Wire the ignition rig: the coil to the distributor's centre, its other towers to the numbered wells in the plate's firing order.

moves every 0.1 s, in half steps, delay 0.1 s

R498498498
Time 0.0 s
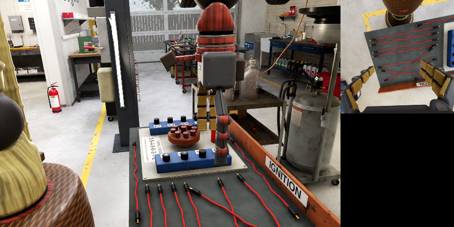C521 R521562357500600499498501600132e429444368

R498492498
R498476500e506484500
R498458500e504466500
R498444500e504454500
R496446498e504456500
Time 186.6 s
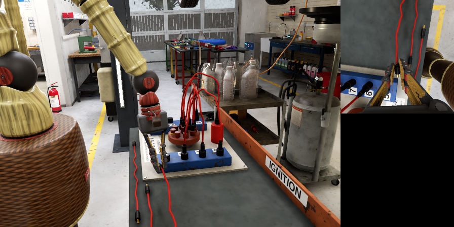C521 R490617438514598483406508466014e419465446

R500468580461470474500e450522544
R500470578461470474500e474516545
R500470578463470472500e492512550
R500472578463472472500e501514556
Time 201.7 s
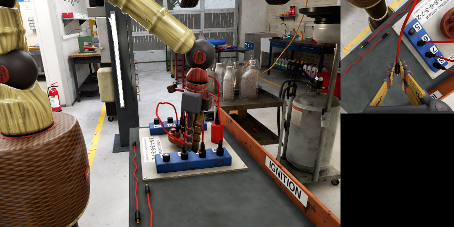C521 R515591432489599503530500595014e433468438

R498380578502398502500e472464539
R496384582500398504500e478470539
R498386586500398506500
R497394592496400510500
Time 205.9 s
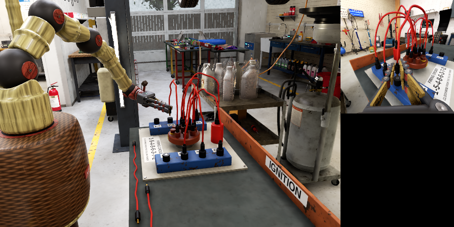C521 R495610559579519442441498419014e414521530

hold
Re498516498
hold
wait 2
R498502498498500500500
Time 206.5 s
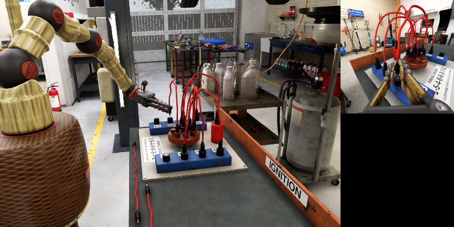C521 R495610559579520442441498419014e414521529

R498508498496498500500
R498510498496498500500
R498508498
R498508498
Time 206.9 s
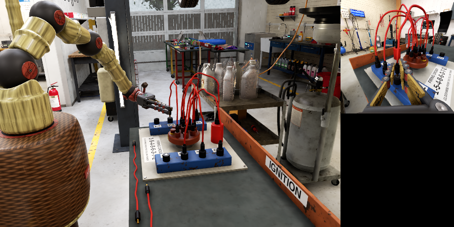C521 R495612559579518442441496419014e414524530

R498508498
R498504498
hold
hold
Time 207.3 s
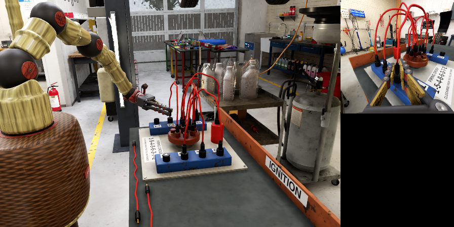C521 R495613559579518442441496419014e414525530

R498508494502500502500
R498514492504500504500
R498520492504500506500
R498524490
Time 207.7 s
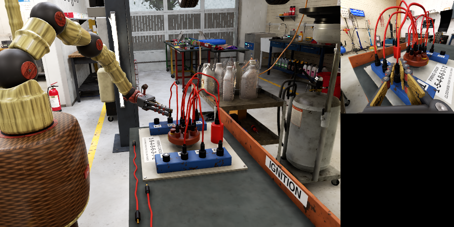C521 R495615559579519442442497419014e414525530

R498528490502500506500
R499532488504500506500
R499534488504500508500
R499532488
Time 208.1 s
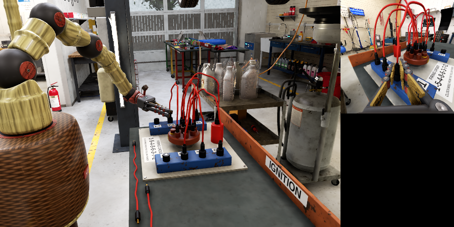C521 R495616559579520442442497419014e415527531

hold
R499528488
R498516492500500504500
R498504496498500502500
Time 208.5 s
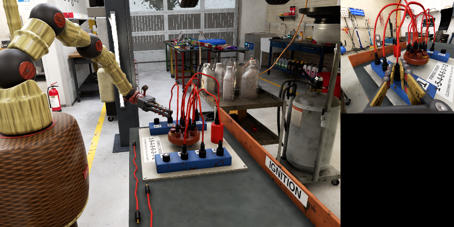C521 R495616559579520442442497419014e415527531

R498498498496500500500
R498492498498500498500
hold
hold
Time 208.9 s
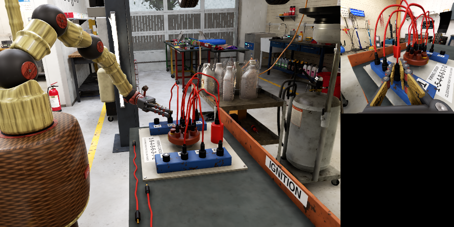C521 R495616559579518441441495419014e414527531

R498494496502500498510
R498496496502500500509
hold
R496494498
